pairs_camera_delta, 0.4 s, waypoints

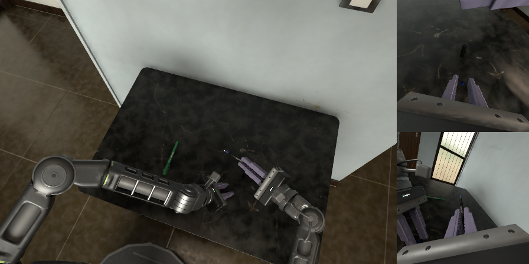R 151 101 899, -62 -54 57, 47 -83 -29, 9. L 105 213 995, 56 8 82, 48 78 -41, 26. Camera 1010, -4 -44 -90

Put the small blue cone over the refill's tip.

R: position x=+0 y=-1 z=+0 grip=-9 | L: rotation rx=-0.4 ry=-0.4 rz=-0.4 grip=-8
